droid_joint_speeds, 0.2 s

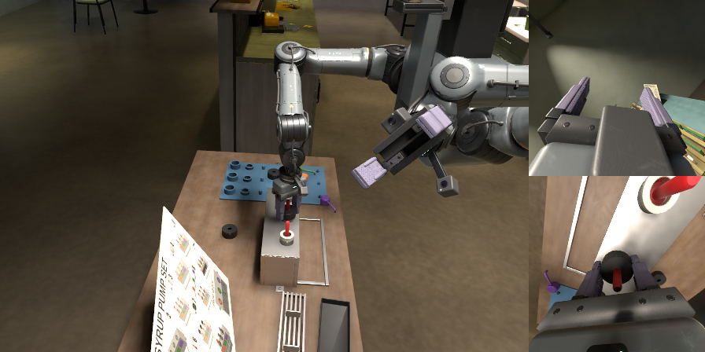R joints 93 16 -113 104 -67 -3 -117, 408 -51 928, 0 0 -100, 91 42 0, 50. L joints 20 129 -5 130 -65 -63 116, 434 584 1490, 64 74 22, 55 -25 -80, 94. Torso joints 479. Base. Camera 671 1030 1748, -14 -84 -53, -99 15 3

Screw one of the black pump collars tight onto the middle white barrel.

[-0.07, 0.08, 0.08, 0.08, -0.07, -0.12, 0.72, 0.52, -0.01, 0.00, 0.01, 0.01, -0.03, 0.00, 0.03, 0.00, 0.000, 0.000, 0.000, 0.00]
